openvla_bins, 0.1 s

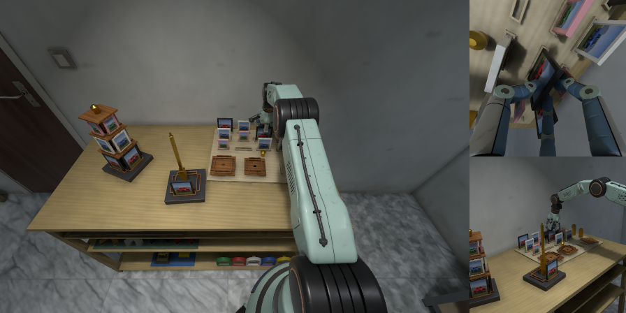R 158 -157 1037, 1 44 90, 4 -90 44, 22, tips 0 -19 146, 17 10 147, -17 10 146. Base. Head -34 47. Camera 764, 0 -68 -74

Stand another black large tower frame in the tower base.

128 128 128 128 128 128 25 128 128 128 128 128 128 129 127 128 128 128 128 128 128
